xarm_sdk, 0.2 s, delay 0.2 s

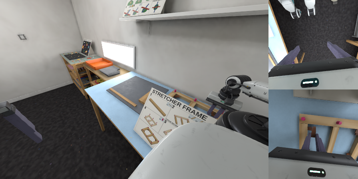R 52 -641 889, 1 1 -100, 100 -8 1, 21. L 426 113 1088, 0 0 -100, 0 100 0, 128. Base. Head -45 35. Camera 132 -62 1352, 58 -58 -57, -71 -71 0
right.set_servo_cartesian([51.5, -641.0, 888.6, 179.7, -0.4, 85.4])
right.set_gripper_position(137)
left.set_servo_cartesian([426.0, 113.2, 1087.9, -179.9, 0.1, -180.0])
left.set_gripper_position(850)
base.move(0.0, 0.0, 0.0)
head.move(-44.9, 35.0)

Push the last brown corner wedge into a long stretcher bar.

right.set_servo_cartesian([45.3, -642.2, 870.1, 179.9, -0.1, 87.9])
right.set_gripper_position(0)
left.set_servo_cartesian([425.9, 113.0, 1087.5, -180.0, 0.1, -180.0])
